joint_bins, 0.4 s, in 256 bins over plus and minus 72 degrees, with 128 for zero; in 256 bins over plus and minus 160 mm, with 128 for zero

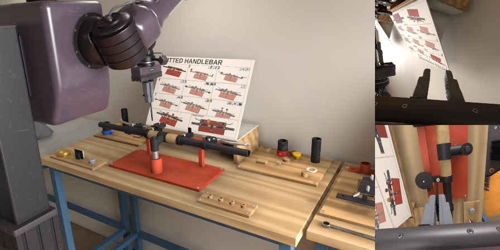R joints 120 5 -116 97 -64 26 93, 462 29 235, 0 0 -100, -100 3 0, 4. L joints 78 92 -117 104 24 42 74, 516 310 251, 61 -79 -8, 79 61 0, 25. Torso joints 808. Base. Camera -479 -784 545, 78 54 -32, 55 -83 -5

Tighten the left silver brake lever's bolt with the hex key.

140 120 118 130 144 137 51 1 128 128 128 128 128 128 128 57 128 128 128 128
